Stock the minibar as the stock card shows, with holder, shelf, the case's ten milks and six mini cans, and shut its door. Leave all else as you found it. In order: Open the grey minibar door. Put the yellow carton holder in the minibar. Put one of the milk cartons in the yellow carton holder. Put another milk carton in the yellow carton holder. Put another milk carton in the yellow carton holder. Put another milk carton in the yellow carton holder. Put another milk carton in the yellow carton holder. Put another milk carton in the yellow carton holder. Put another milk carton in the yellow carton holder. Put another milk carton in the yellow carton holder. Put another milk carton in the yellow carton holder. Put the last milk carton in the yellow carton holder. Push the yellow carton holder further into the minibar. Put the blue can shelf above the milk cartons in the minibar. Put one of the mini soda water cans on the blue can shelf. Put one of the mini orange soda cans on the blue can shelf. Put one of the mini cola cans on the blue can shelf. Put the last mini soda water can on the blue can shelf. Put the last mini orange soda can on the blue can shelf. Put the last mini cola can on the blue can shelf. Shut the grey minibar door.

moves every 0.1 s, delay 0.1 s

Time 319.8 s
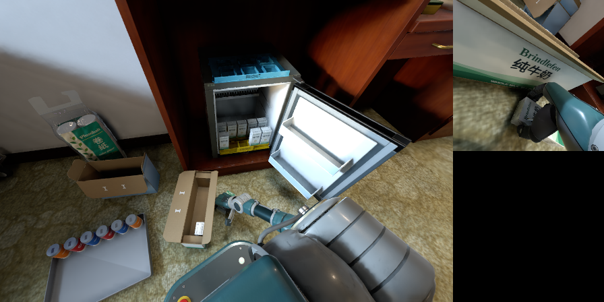C552 R492730325500600500415500553049t515514624i524579625m507579625r490541557l478541552e561632270 E468552

R513495511
R513494511e509494507
R513492510t502512498r499501499
R512491509
R509488508
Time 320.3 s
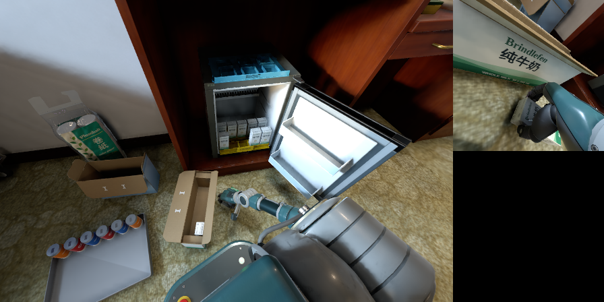C553 R499727331500600500415500553049t515514624i524579625m507579625r490542556l478542551e566629274 E468552

R506484507
R505481506
R504480506
R504480506
R505481508
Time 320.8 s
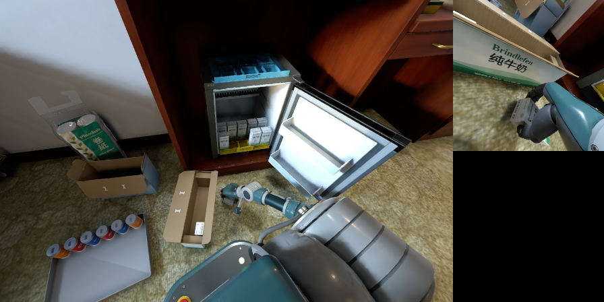C553 R502718335500600500415500553049t515514624i524579625m507579625r490543556l478542551e572626275 E468552

R506481509
R506481511
R507482512
R508482513
R508483513
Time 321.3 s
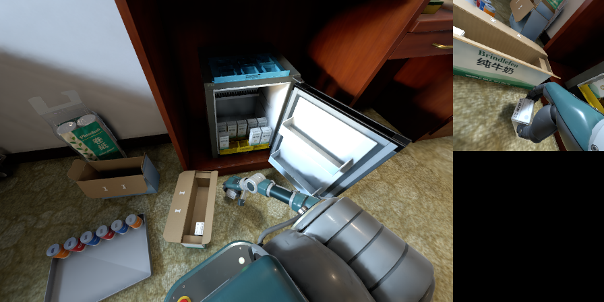C553 R506709340500600500415500553050t516514624i524578625m507579625r490543556l478542551e577621278 E468552

R508484514
R509486515
R510487516
R510488516
R509489515t499512499
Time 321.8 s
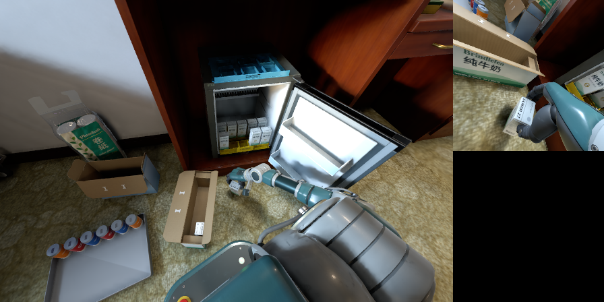C553 R511701348500600500415500553050t516514624i524578625m507579625r490543556l478542551e581616283 E468552

R506493509
R502496503
hold
hold
R500502498497494501500t501515498i499493499m499493499
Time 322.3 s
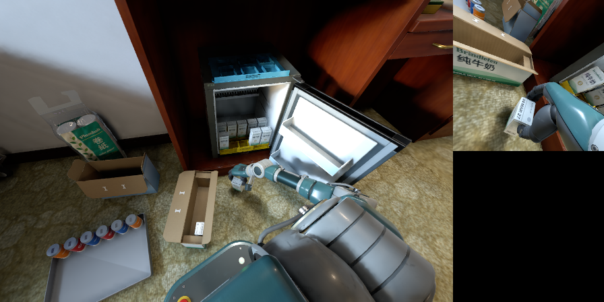C553 R513699352500600500415500553050t515514624i524578625m507579625r490543556l478542551e582614285 E468552

R500505496494488502500t502521497i499490499m499491498
R501505497493486503500
R500505496492486504500t502522496i499489498m500490497
R500505496492486504500
R500505496493486504500
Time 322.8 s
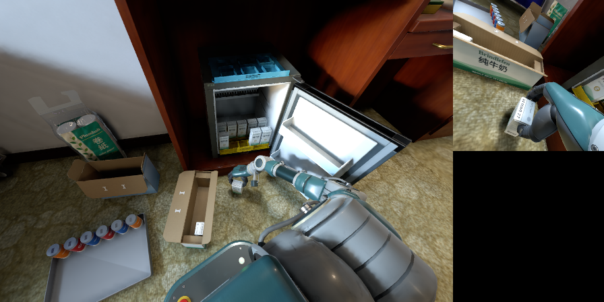C553 R513702349496599487406500533049t515515625i524578625m506579625r490543556l478542551e578614290 E468552

R500505497494487503500
R499506497495490503500
R499507498
R500508499499498500500
R501505500
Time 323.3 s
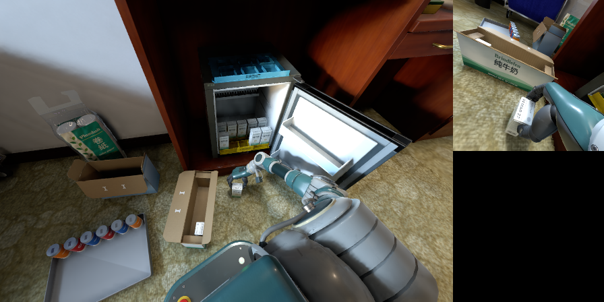C553 R513707347493597478401497517049t515515624i524578625m506579625r490543556l478542551e569618294 E468552

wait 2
R500501499t501517497i499492499m500493499
Rt500506500i500497500m500498500
R500500499t500499500i500501500m500501500
Rt500499500i500501500m500501500
Rt500499500i500502500m500502500
Rt500498500i500502500m500502500
Rt500495500i500506500m500506500r500499501l500499501
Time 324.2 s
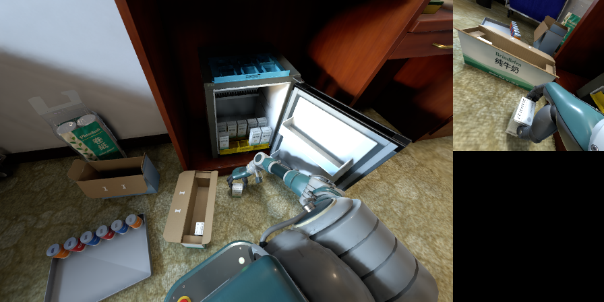C553 R513708347494597478401498516053t514512624i524579625m506580625r490543556l478542551e568619295 E468552

Rt501494500i500507500m500507500r501497503
Rm500505500r500498506l501498505
Rr500499504l501499504
Rr500500503
Rr500500502l500501503
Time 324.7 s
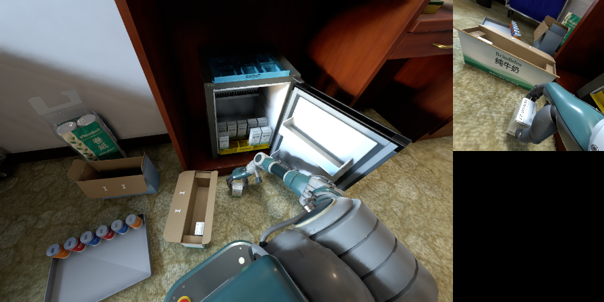C553 R513708347494597478401498516066t515506625i524587625m506587625r490540561l478540555e568619295 E468552

Rr500500502l500500503
Rt500501500r500500502
R500497500r500500502
R500488500r500500502l500500501
R500479500r500500502
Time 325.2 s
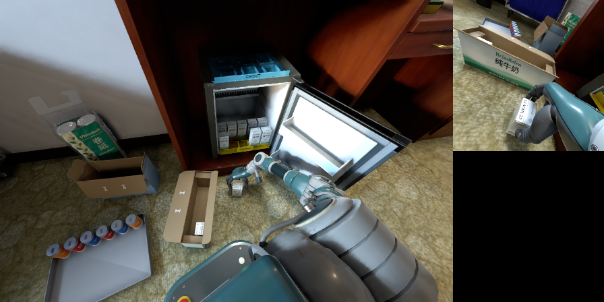C553 R513707347494597478401498516066t515506625i524587625m506587625r490540564l478540558e568618295 E468552

R500474499
R500475498500503500500i500499500r500500501l501499501
R501484499502517498500t500501500m500499500
R501494498504531496500t500502500m500498500
R500497497504534496500t500506500i499497500m500497500
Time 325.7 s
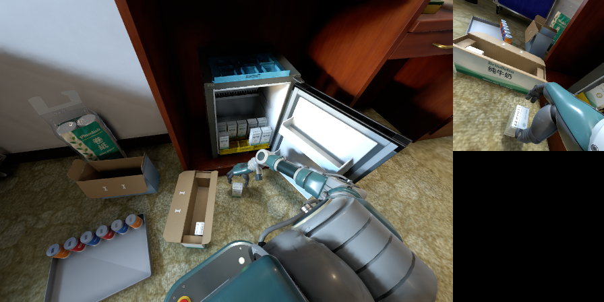C553 R513696347493598481405500533065t515507625i524586625m506587625r490540566l479539560e578613292 E468552

R499497497504531497500t500501500i500499500m500499500e515500476
R498497497504529498500t500505500i500496500m500497500
R497497497504529498500t499499500i501500500m500499500e494525459
R498497499504529497500i500500501e480537448
R500498499504531496500t500499500i499500500
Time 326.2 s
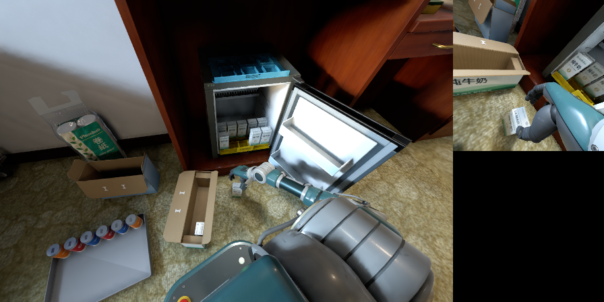C553 R512695347491599493438500579058t515511625i524583625m506584625r490540566l479539560e585616277 E468552

R500498499505536495500i500499500
R500498499505540495500t500502500i500500499m500499500
R501499498505541494500t500511499i500496500m500494499r500500499l500500499e431530455
R500499498504533495500t500503500i500498500m500499500r500501500l500501500e451516476
R499499498502517497500t500499500i500499500r500500501l500501500
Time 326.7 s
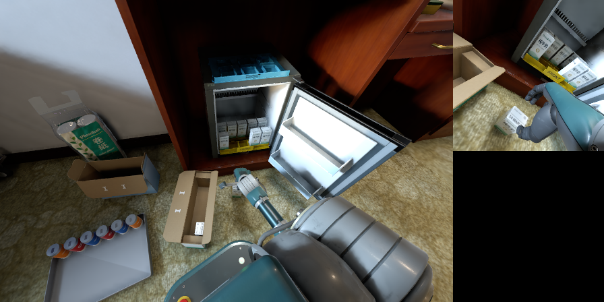C552 R513694347498600506501494600051t515515624i524582625m506581625r490540566l479539559e557636249 E468552

Rr500500501l500500501
R499501500500501499500
hold
hold
R501506499e505499503
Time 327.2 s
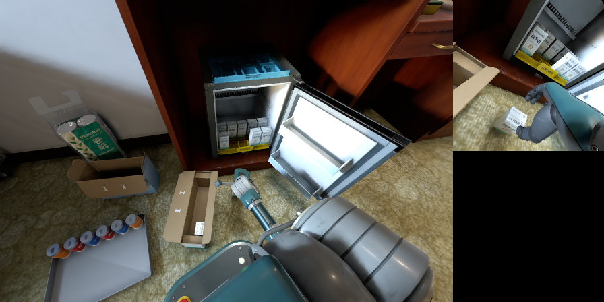C552 R513694347501600507510493599055t515512624i524582625m506582625r490540566l479539560e551637247 E468552

R502511500500501500500e507499505
R503514500500502500500e506499506
R502514500e504499505
R502515500500501500500e501500504
R501516500e502500506
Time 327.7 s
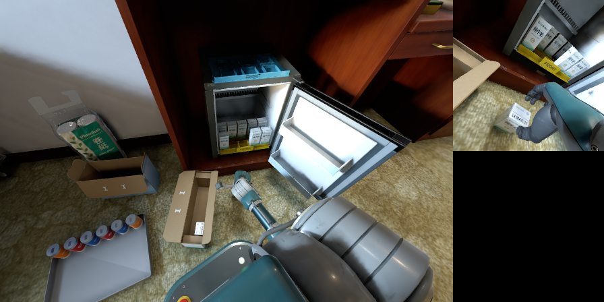C552 R514700347501600507512493599055t515512624i524582625m506582625r490540566l479539560e553637249 E468552

R500516499e502500506
R500515500e503499507
R499509500e503499505
hold
hold
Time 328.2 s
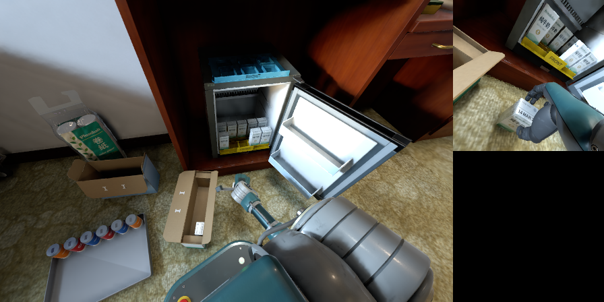C552 R514707347501600507512493599055t515512624i524582625m506582625r490540566l479539560e554637252 E468552

Rt500503500i500497500m500497500
Rt500509500i500492500m500492500
Rt500512500i500488500m500488500
Rt500512500i500488500m500488500
Rt500502500i500499500m500499500
Rt501514497i499494499m500495498r500500498l500500498
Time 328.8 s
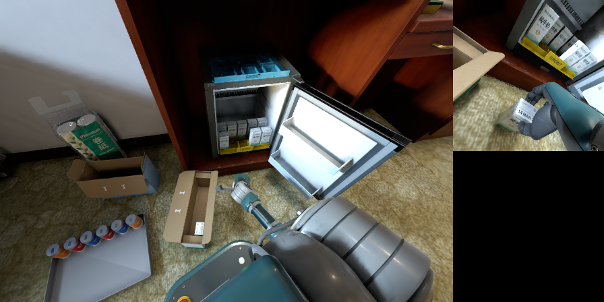C552 R514707347501600507513493599036t515521625i524572625m507572625r490540566l479539560e554637252 E468552

Rt503529490i498488496m499488495r500500497l501500497
Rt504537485i498481494m499482493
Rt504535486r500500497l501501497
R500499500t504536486i498479494m499480493r500500497
Rl500500498
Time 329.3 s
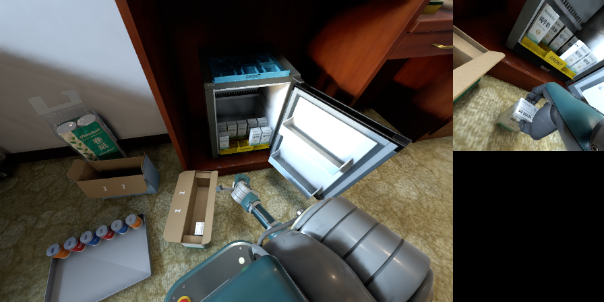C552 R514707347501600507513493599033t515524624i524572625m506572625r490540563l479539557e554637252 E468552

Rt503536486r500500497l500500498
Rl500500498
hold
Rr500501497l500501498
hold
R500497500
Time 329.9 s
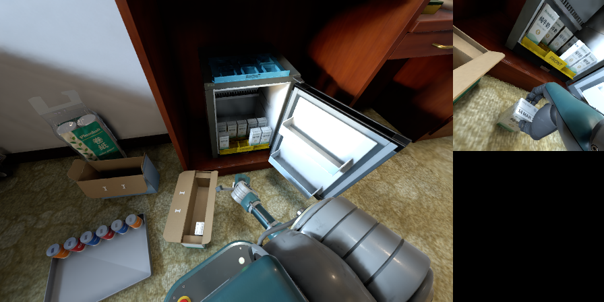C552 R514707347501600507513493599033t515524624i523571625m506571625r490540559l479540553e554637252 E468552

R500485500r500501499l500501498
R500473500
R500479500
R500491499t503537485r499501499
hold
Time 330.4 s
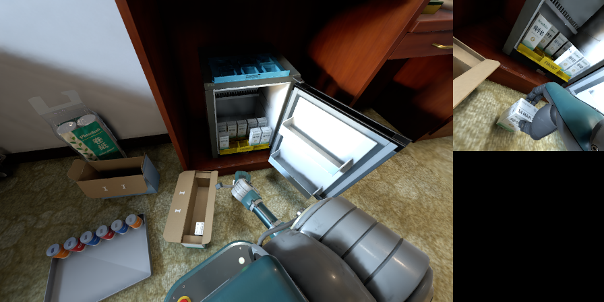C552 R514700347501600507513493599033t515523624i523571625m506571625r490542557l478542551e556636251 E468552

hold
R500473500
R500446500
R500435500500500501500e515494506
R500436500e514495511
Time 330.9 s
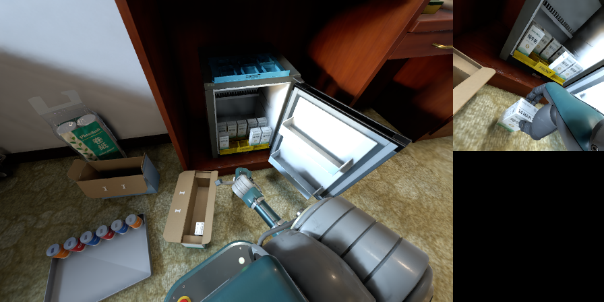C553 R514688347501600507513493599033t515524624i523571625m506571625r490542556l478542551e559635251 E468552

R500436500
R500437502499498500500
R500448517499492500500
R500462533499486500500
R503476547500482502500
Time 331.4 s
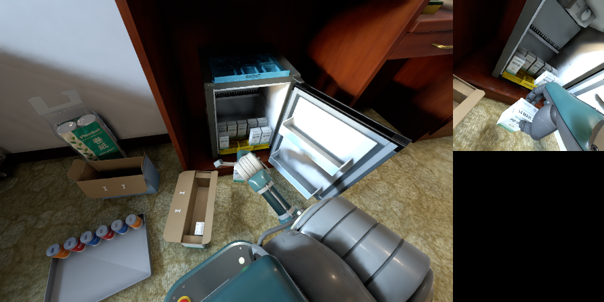C552 R514657350500600506508494599033t515523624i523571625m506571625r490542556l478542551e564633260 E468552

R505485555500483504500
R510493560500490508500
R512498562499497511500
R510501559499500510500
R505501554500501508500
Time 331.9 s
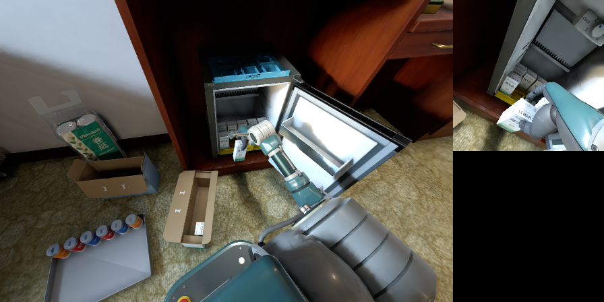C553 R518651379488599503486495599033t515523624i523571625m506571625r490542556l478542551e567625284 E468552

R499501549
R496502545
R495508536
R495514526
R497510514
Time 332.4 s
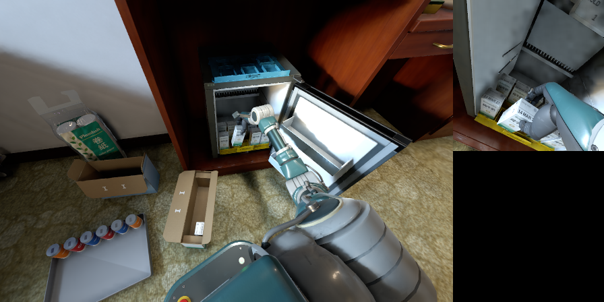C553 R518653404481598502487495599033t515523624i523571625m506571625r490542556l478542551e558619302 E468552

hold
hold
R499499499
hold
hold
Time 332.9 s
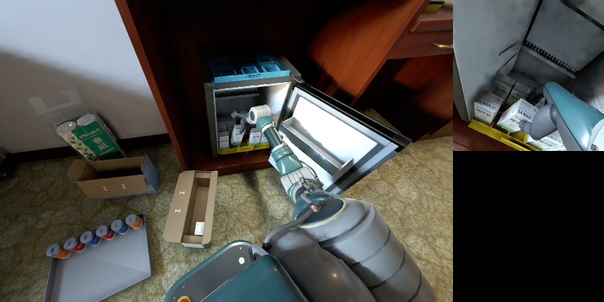C553 R517656408481598503487495599033t515523624i523571625m506571625r490542556l478542551e555618304 E468552

R494503498
R490507496501500501500
R492508497
R497505499
R499503500
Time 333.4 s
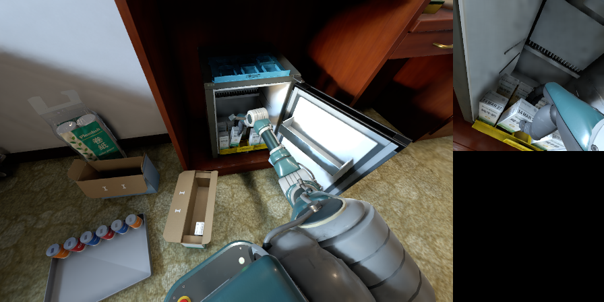C553 R514659407480598504487494599033t515523624i523571625m506571625r490542556l478542551e553620303 E468552

R500503499
hold
hold
R504498500
R507498501
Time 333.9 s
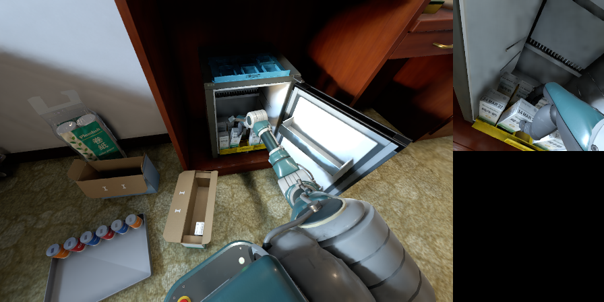C553 R514661407480598504487494599033t515523624i523571625m506571625r490542556l478542551e553620303 E468552

hold
hold
R499500499500500499500
R496503499500500497500
R493504499501500496500t503537486m500481493r500501500
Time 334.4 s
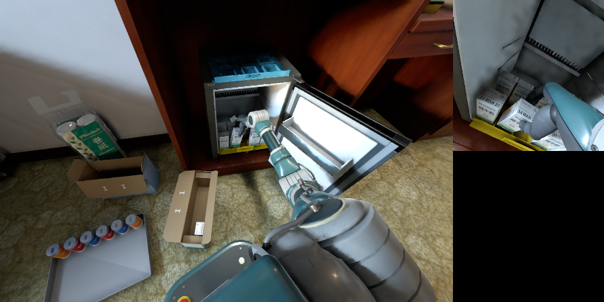C553 R516661407481598503487494599033t515523624i523571625m506571625r490542556l478542551e554620303 E468552

R492503498501500495500
R492501498501500494500
R492500498501500494500
R494499498
hold
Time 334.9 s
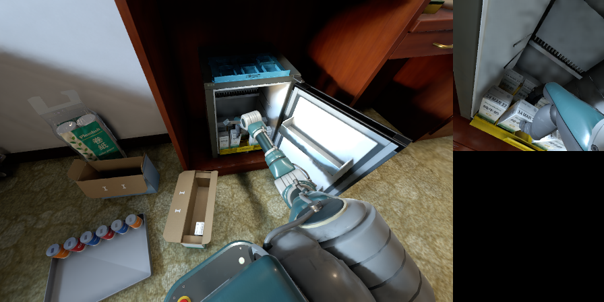C553 R512664407490599505486494599033t514523624i524571625m507571625r490543556l478542551e550620303 E468552

hold
Rt504536486i498482495m499482493
R499499500500500499500
R497503499501500497500
R494507498502500494500t503528491i498486496m499486495
R495505498t501510498i499495499m500495499
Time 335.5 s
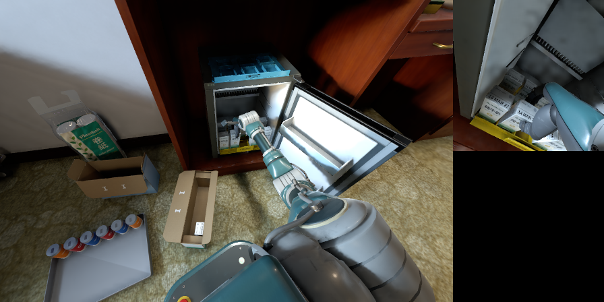C553 R511665407493600505486494599033t514523624i524571625m507571625r490543556l478542551e549621303 E468552

Rt500499500i500501500m500501500
Rt500499500
Rt500499500i500502500m500502500
Rt500498500i500502500m500502500
Rt501494500i500506500m500506500r500499501l500499501
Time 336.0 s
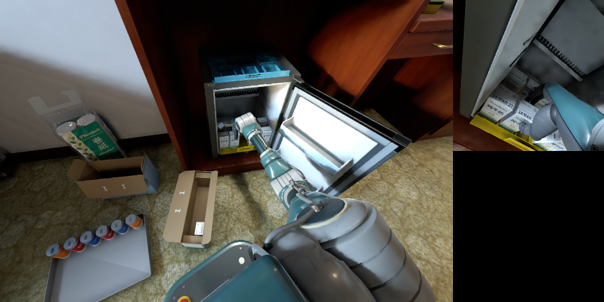C553 R510666407497600506486494599038t513520624i524573625m507574625r490543556l478542551e548621303 E468552

Rt501490500i500509500m500509500r500500503
Rt501493500i500507500m500506500r500499504l500499504
Rt501497500i500502500m500502500r500499503l501499504
Rr500497504l501499506
Rr500498504
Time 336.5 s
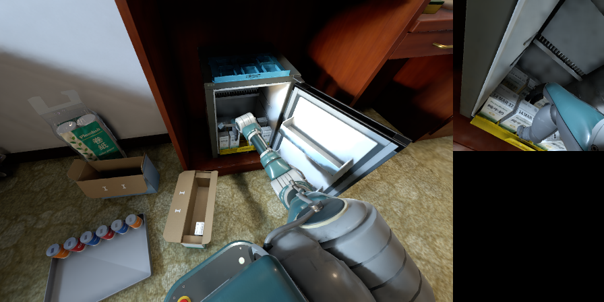C553 R510666406497600506486494599054t514512624i524581625m507581625r490542560l478540555e548621303 E468552

Rl500499504
Rt500501500r500500502l500500502
Rr500500502
Rr500500502
R500497499
R500489499
R500480500
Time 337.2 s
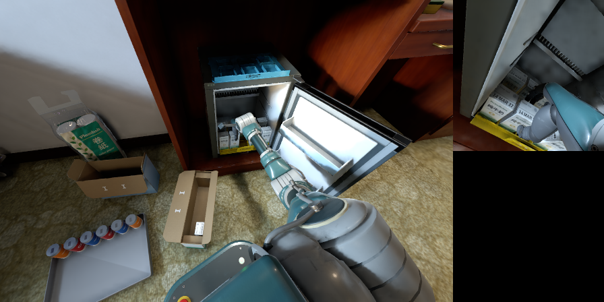C553 R510666406497600506486494599052t515513624i524580625m507581625r490540566l478539559e548621303 E468552

R500476500
R501476495
R504479473
R508482450
R510487439
